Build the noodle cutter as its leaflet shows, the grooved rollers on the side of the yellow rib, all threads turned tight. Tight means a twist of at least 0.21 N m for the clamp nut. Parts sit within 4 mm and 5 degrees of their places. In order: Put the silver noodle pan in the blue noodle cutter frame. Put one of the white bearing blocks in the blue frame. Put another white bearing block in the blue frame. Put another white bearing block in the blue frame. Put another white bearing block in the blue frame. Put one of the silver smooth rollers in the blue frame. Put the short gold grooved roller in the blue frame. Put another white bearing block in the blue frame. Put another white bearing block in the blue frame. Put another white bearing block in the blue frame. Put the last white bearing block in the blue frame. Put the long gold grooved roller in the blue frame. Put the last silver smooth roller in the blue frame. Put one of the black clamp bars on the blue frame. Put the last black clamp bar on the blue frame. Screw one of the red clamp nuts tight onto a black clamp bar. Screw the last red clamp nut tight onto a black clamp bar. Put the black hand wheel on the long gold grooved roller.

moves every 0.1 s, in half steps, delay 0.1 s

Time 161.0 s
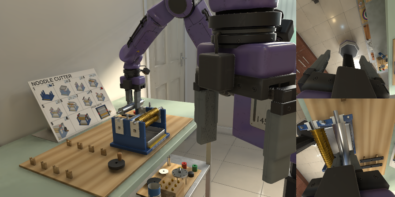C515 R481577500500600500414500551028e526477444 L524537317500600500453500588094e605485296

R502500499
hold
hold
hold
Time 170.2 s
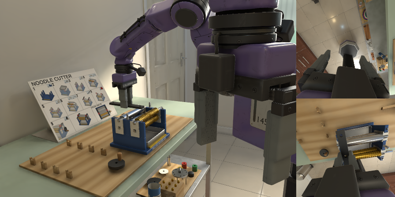C515 R475570476500600501551499586021e530484418 L524537317500600500453500588094e605486296

R502524486e506490508
hold
R501508498
hold
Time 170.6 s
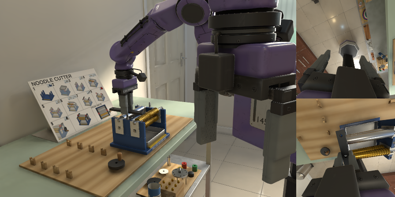C515 R476573473500600500551500586021e530483419 L524537317500600500453500588094e605485296

hold
hold
hold
hold
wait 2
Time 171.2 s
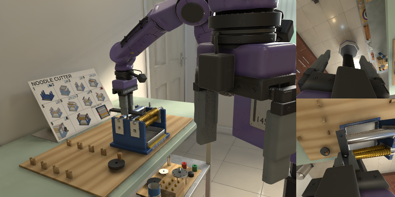C515 R476573473500600500550500586021e530483420 L524537317500600500453500588094e605485296

R502500501499502502500
R501504502
R501508502
R502512501
R500514500
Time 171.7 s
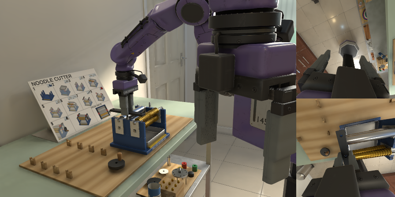C515 R476575473499600500551501586021e530483420 L524537317500600500453500588094e605485296

R501514498
R498514499
R500514500
R500514500
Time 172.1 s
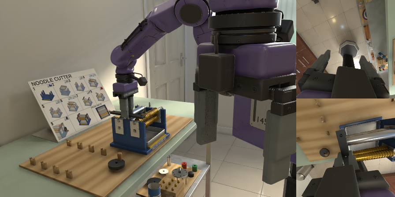C515 R476577473500600500551500586021e529483420 L524537317500600500453500588094e605485296

R500512500
R500512500
R500514500
R501514498
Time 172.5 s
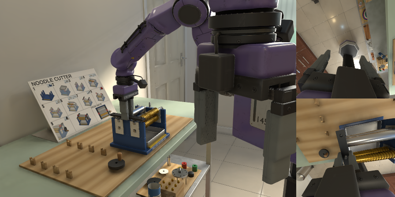C515 R476579473500600500551500586021e528484420 L524537317500600500453500588094e605485296

R501512498
hold
hold
hold
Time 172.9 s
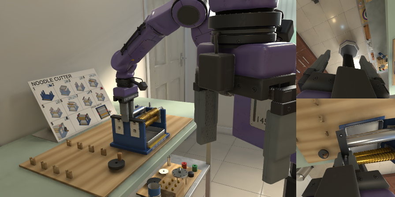C515 R476580473500600500551500586021e527484420 L524537317500600500453500588094e605485296

R500502500500500500515
hold
hold
hold
R500496500
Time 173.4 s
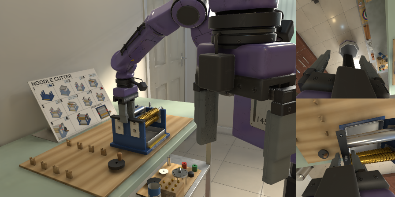C515 R476581473500600500551500586036e527484421 L524537317500600500453500588094e605485296

R500476500
R501454504
R501430517e524484503
R501420540e518482516
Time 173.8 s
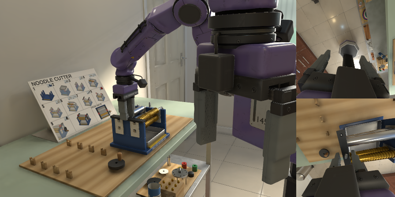C515 R476575473500600500551501586036e530483421 L524537317500600500453500588094e605485296

R499436575e495484538
R498462608e471488565
R500486631e453492584
R498496643500500500500e448498593
